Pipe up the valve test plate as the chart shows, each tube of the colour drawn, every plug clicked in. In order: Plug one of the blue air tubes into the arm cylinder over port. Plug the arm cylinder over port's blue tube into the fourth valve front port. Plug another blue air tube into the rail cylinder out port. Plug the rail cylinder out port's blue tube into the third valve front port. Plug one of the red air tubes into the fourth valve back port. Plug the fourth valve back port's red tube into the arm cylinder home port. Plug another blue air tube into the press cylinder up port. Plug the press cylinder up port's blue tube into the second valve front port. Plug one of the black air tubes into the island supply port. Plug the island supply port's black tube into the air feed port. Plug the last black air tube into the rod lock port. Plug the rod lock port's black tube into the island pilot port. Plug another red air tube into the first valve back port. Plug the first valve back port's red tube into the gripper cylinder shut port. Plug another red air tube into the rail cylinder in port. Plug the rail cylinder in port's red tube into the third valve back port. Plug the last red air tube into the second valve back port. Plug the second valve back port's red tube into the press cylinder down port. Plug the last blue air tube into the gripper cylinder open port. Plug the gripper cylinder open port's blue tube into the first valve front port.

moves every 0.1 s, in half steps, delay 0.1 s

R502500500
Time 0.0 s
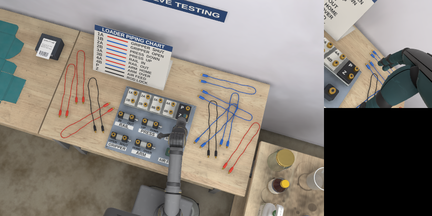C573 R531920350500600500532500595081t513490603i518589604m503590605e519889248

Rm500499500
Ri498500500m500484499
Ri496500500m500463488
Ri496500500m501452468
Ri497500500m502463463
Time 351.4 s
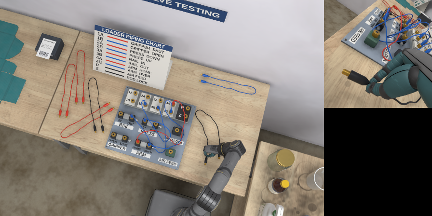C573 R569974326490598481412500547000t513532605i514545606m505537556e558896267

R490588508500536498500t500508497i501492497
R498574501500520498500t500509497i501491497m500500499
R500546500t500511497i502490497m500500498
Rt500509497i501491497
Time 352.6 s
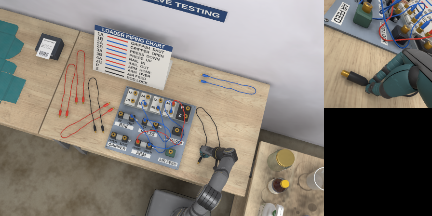C573 R565990329486598485426500567000t513532605i514544606m505537557e559897269

Rt499496499i499506500m500500505
Rt499494499i499507499m500500505
Rt499493499i499507499
Rt500496500
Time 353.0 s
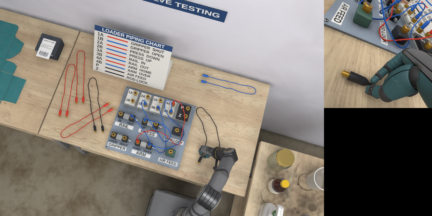C573 R565990329486598485426500567002t513529604i513550605m505537562e559897269

Ri500502500
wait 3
R500498500
hold
R500484500500500502500
R502462500497500505500
R506448508487500513500
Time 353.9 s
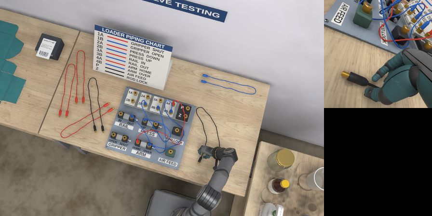C573 R565990329486598484426500567007t512526605i513553605m505537562e559897269

R513448513471500526500
R523462524458500537500
R531480532448500547500
R533494535447500549500
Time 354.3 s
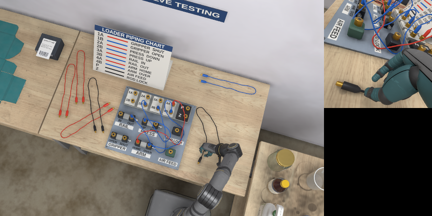C573 R566982329478595476426500567007t513526605i513553605m505537562e561899272

R531504534447500549500
R525512526455500541500
R516520518466500531500
R510522511479500520500
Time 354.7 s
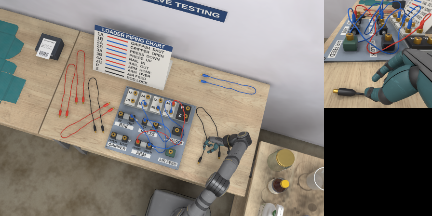C573 R571980335453572449426500567007t513526605i513553605m505537562e572915285

hold
hold
hold
hold
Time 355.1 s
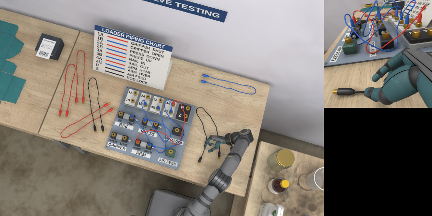C573 R572983336448563442426500567007t513526605i513553605m505537562e576923289

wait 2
R493506494500492500500
R486512488500482500500
R478520480500472502500
R473526477498466501500
